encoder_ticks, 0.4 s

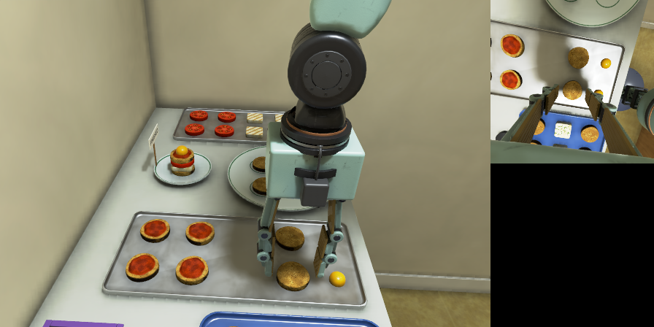R joints 9 32 137 -2 11 82, 541 -84 51, 0 -1 -100, -100 -3 0, 72. Torso joints 150. Camera 621 340 521, 2 -83 -55, -100 -4 3
2151,2416,3606,2020,2169,2978,72,150

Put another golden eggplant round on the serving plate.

2155,2439,3608,2029,2146,2966,72,150
